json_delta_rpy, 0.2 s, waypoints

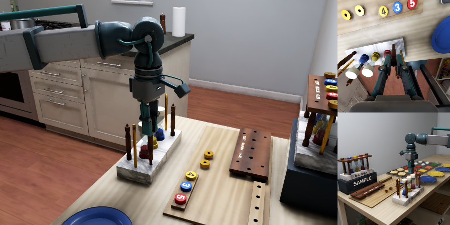R 639 324 150, 0 0 -100, -10 -99 0, 12. Base. Camera 936 -220 488, -37 82 -43, 91 42 1

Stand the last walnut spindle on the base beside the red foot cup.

{"arm": {"position": {"x": 0.0, "y": 0.0, "z": -8.0}, "grip": 0.00}}
